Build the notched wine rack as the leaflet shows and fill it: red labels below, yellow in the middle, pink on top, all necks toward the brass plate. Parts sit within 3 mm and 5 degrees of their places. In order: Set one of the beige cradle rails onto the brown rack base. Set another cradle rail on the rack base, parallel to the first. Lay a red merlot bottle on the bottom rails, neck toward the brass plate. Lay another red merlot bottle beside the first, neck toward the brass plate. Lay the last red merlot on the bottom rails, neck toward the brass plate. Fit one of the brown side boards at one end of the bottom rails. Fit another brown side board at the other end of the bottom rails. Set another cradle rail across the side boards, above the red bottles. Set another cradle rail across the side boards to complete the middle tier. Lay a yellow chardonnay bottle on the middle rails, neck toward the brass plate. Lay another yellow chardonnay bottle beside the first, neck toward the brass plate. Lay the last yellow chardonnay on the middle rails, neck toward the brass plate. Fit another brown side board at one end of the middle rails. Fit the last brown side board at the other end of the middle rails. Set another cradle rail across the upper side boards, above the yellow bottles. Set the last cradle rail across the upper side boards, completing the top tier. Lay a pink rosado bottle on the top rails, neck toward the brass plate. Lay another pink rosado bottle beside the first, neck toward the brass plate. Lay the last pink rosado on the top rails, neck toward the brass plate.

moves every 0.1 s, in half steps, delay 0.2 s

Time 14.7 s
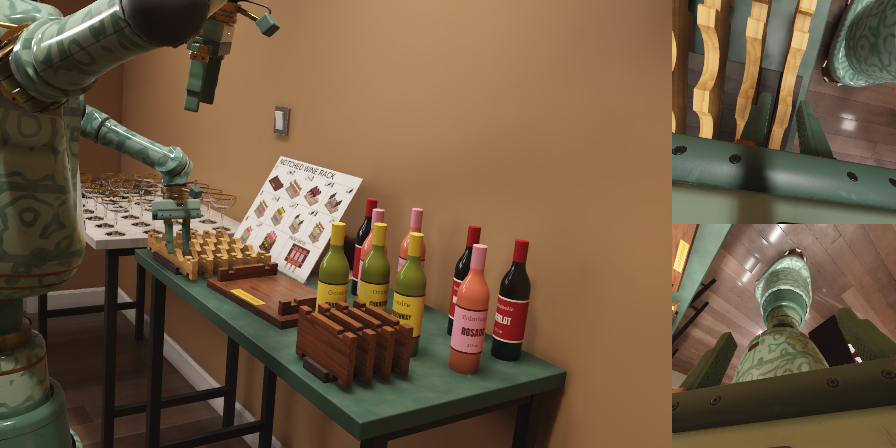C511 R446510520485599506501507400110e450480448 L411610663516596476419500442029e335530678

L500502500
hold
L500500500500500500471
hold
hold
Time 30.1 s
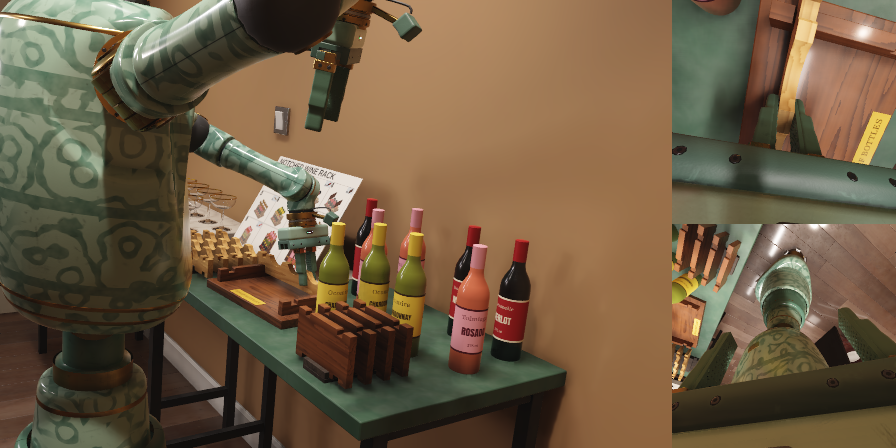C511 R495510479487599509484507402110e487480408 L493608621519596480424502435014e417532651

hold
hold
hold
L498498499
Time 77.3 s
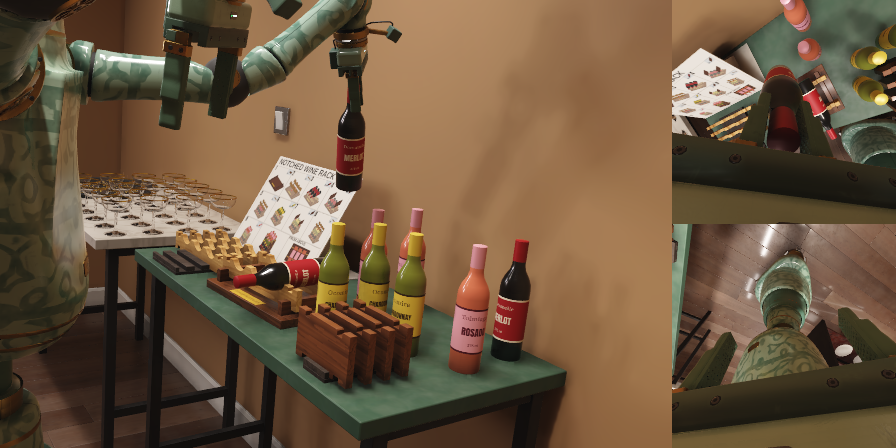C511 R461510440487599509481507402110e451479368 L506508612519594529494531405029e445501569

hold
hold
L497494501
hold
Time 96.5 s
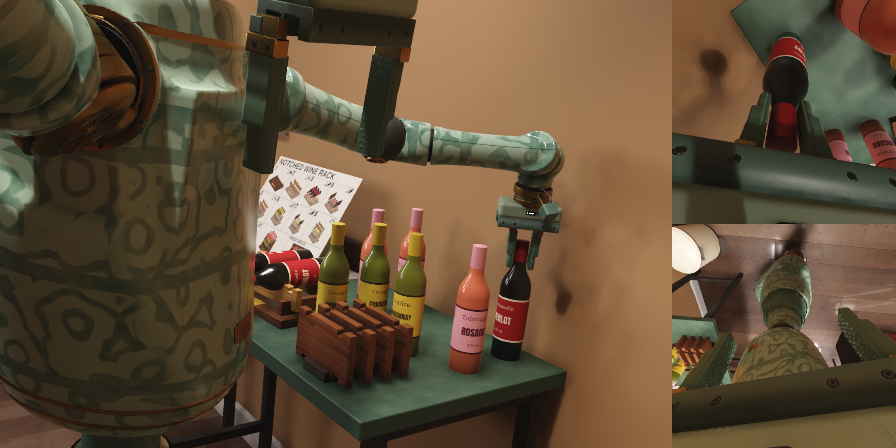C511 R498510373493599514438506422110e455479315 L594573568503599516401501511029e520517561

L499402497e499466506
L499408497e500466504
L499428497e501472503
L498452499
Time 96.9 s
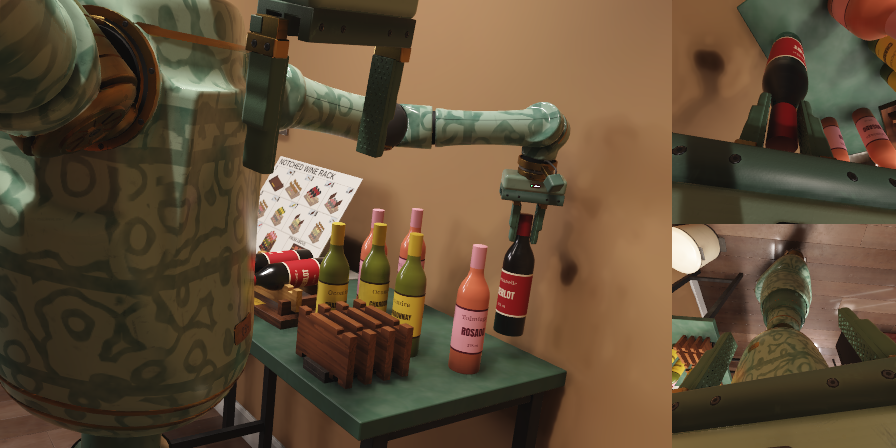C511 R497510373493599514438506422110e455479315 L594557568503599516401501510029e521510562

L500474500
hold
hold
hold
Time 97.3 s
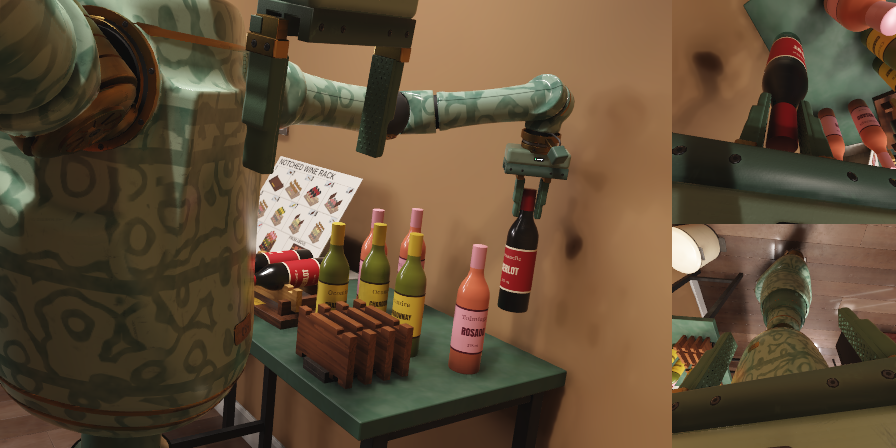C511 R497510373493599514438506422110e455479315 L594549568503599516401502510029e521508562

L497490496499500497500
L496486494500500496500
L494478490498500490500
L492470485495500487500
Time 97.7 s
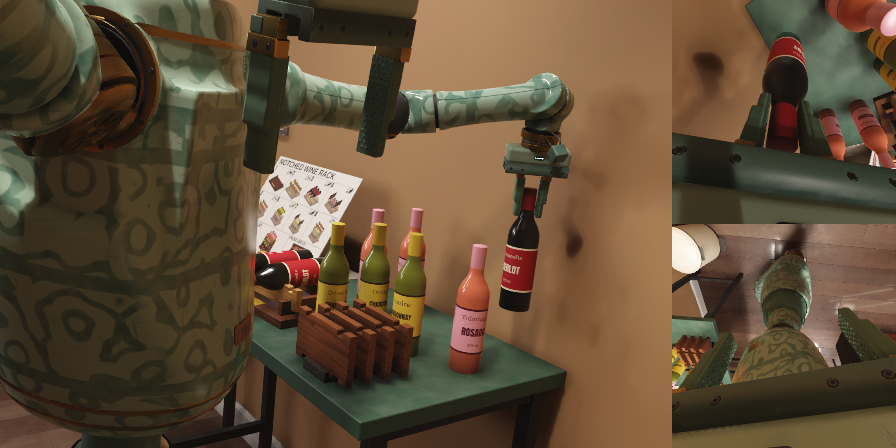C511 R498510373493599514438506422110e455479315 L594548568505599516401503510029e520508563

L491460482495500482500
L489454477495500478500
L487446471494500472500
L485438468493500470500
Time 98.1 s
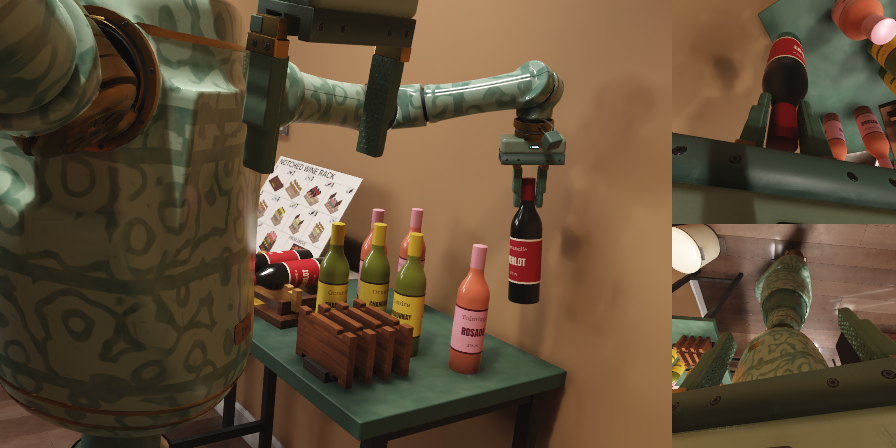C511 R498510373492599514438506422110e455479315 L592542564517598513402516510029e514506569

L483432467492500467500
L484432465492500467500
L486438469493500470500
L488446474495498473500
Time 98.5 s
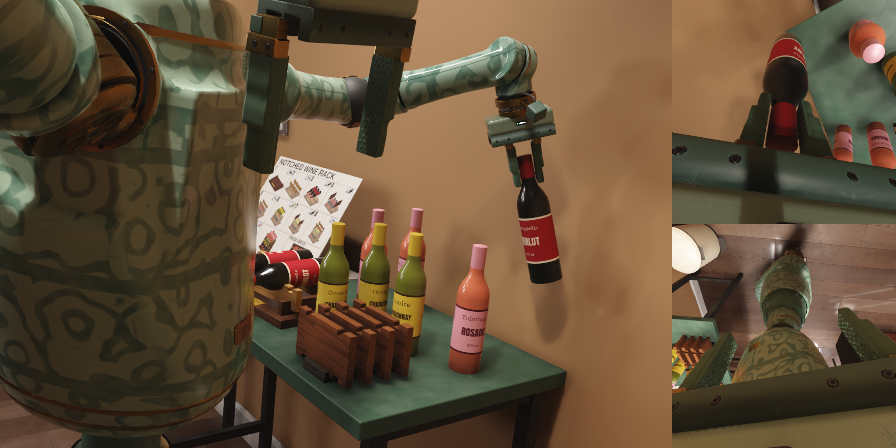C511 R497510373492599514438506422110e455479315 L589529558539592508408538508029e504504576

L490456479495498478500
L492462485495500482500
L494474490497500487500
L496482494500500491500
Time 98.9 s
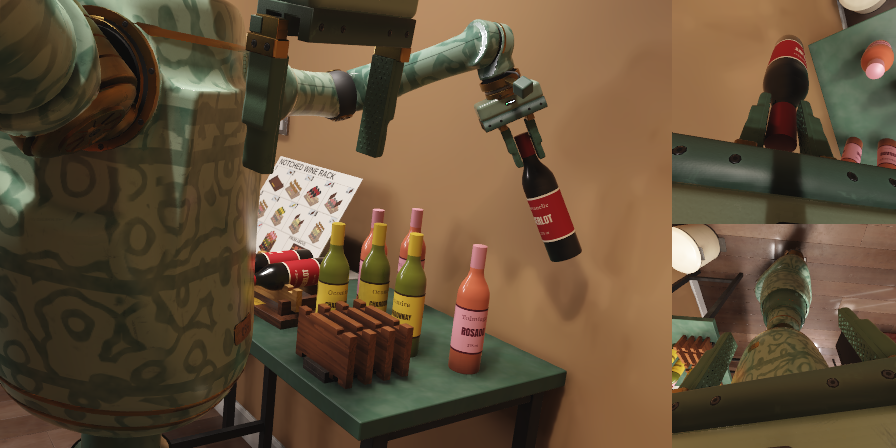C511 R497510373492599514438506422110e455479315 L587520553553585505415552506029e498502579

L497488496
L499490497498500495500
L498494499
hold
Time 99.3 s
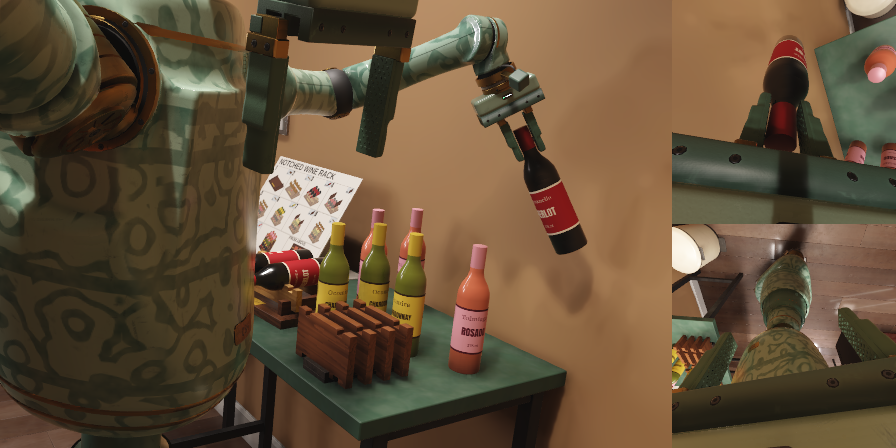C511 R498510373493599514438506422110e455479315 L587519552555583505417555506029e497502579

hold
hold
L498492499500500496500 B498502505
B493507515
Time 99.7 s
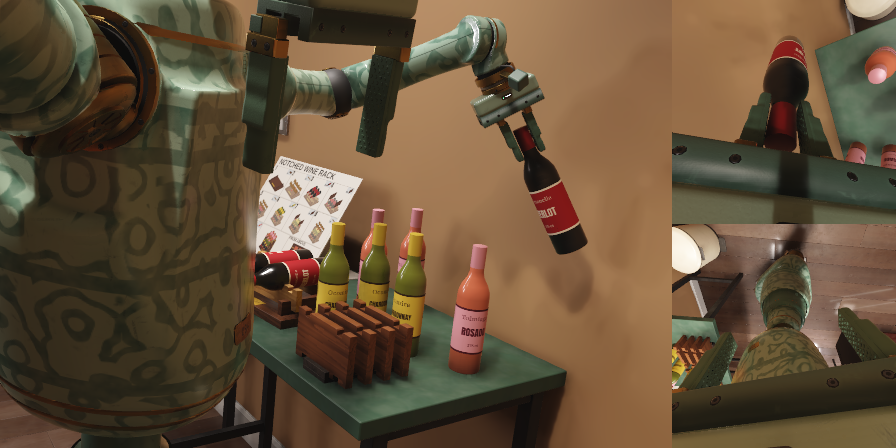C511 R497510373493599514438506422110e455479315 L587519552555583505417555506029e497502579

B487512527
B482516538
B478520548
B474523556
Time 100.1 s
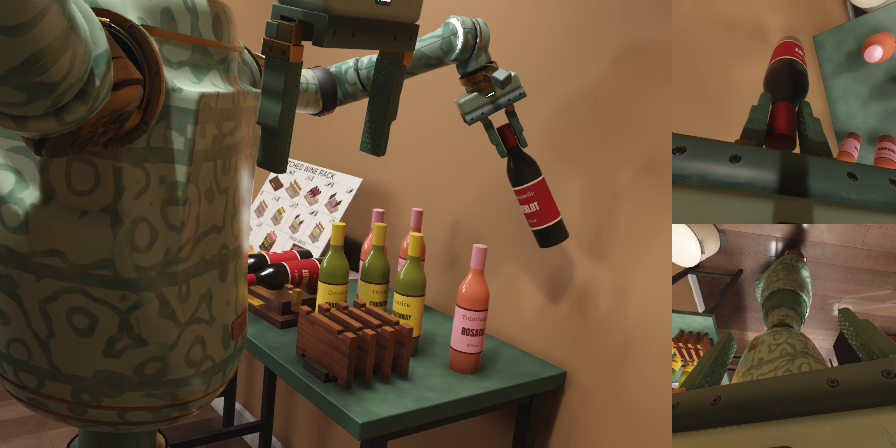C511 R499510382491599514443507418110e460479321 L576519567555583509417556500029e484502588

L496494498 B470526563
B466528570
B464530574
B463532577
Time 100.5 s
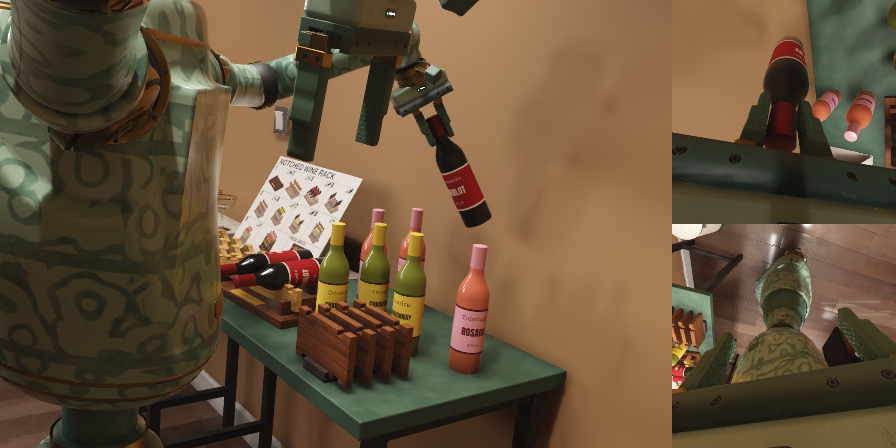C511 R500510406489599512459506409110e473479338 L543519601553583518418556485029e448502606

B463532578
B463531578
B464530575
B465529571
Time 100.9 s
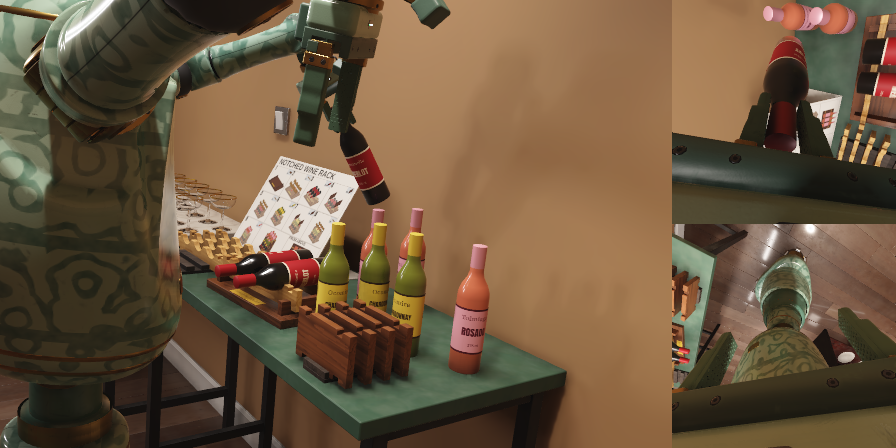C511 R495510436487599509480506402110e484479363 L493519636548583530424556467029e400502618

B468527566
B472525559
B477521550
B481517540
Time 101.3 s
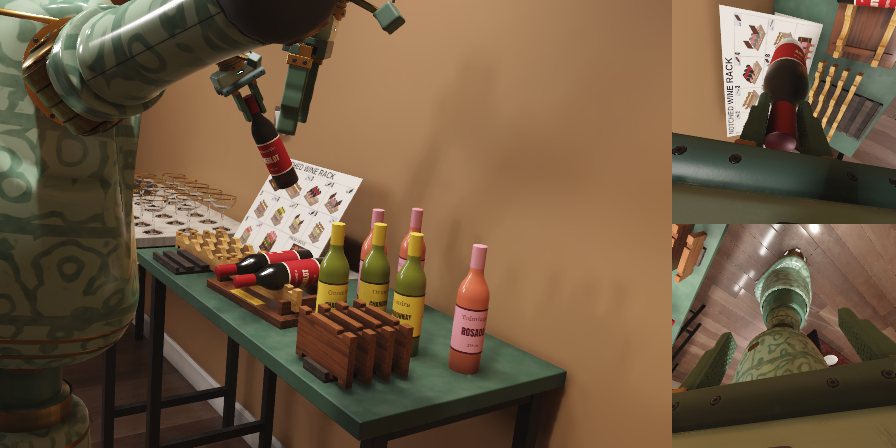C511 R484510459486599506500506400110e488479386 L444519655541583538431556453029e356502620

B486513530
B491508520
B496503509
hold
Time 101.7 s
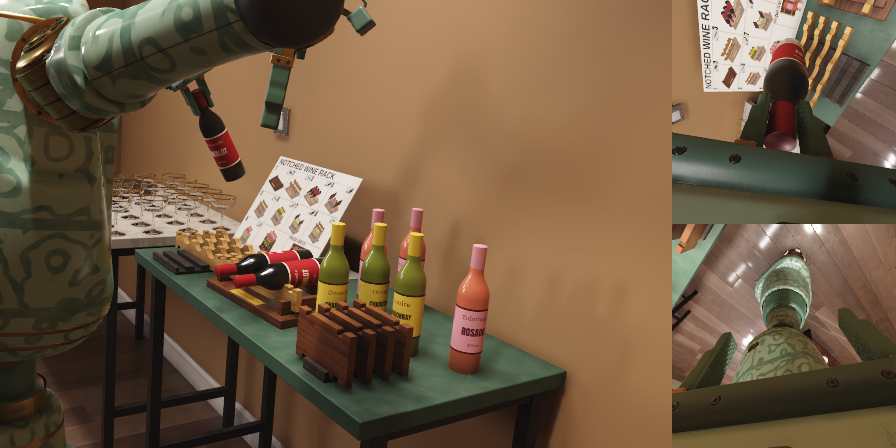C511 R478510470485599505509506401110e489479398 L419519661537583542436556447029e336502618

hold
hold
hold
hold
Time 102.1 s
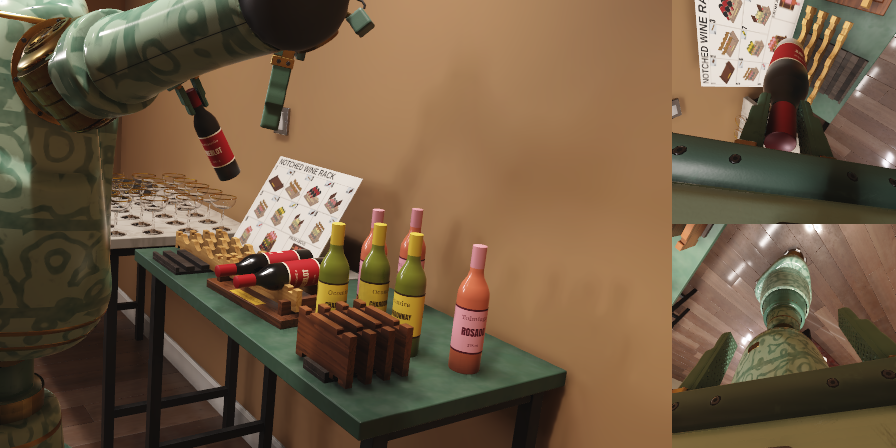C511 R479510470485599505509506401110e489479398 L420519661537583542436556447029e335502618

hold
hold
L503500495504500497500
L504506491505500494500
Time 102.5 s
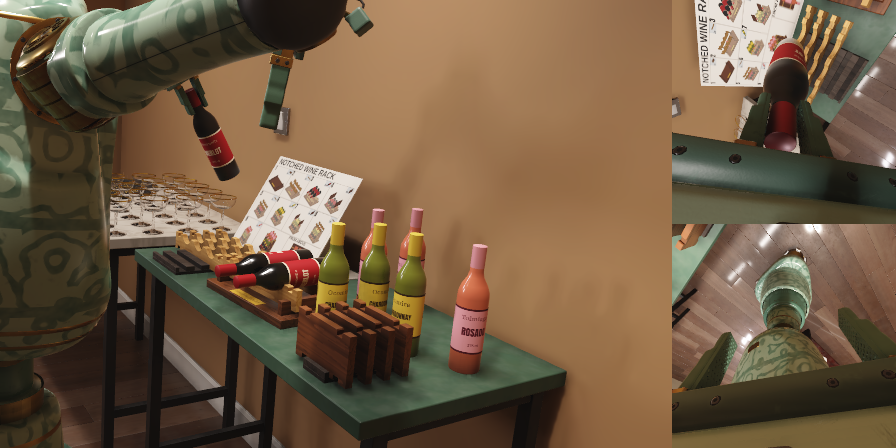C511 R479510470485599505509506401110e489479398 L419519661537583542436556447029e335502618

L511516487507500490500
L516526481508500488500
L523540476512500486500
L530552470514500480500
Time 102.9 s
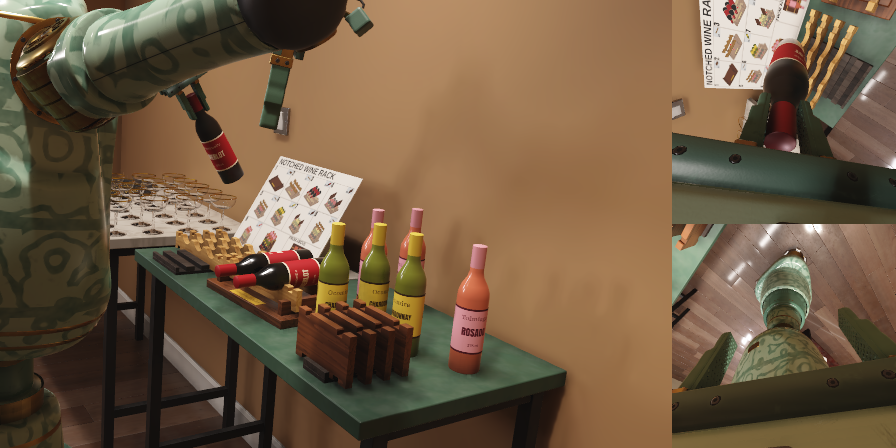C511 R478510470485599505509506401110e489479398 L422523659541579545439561449029e332502617

L537564465516500477500
L543572459519502476500
L545578455520502474500
L546580452520502474500
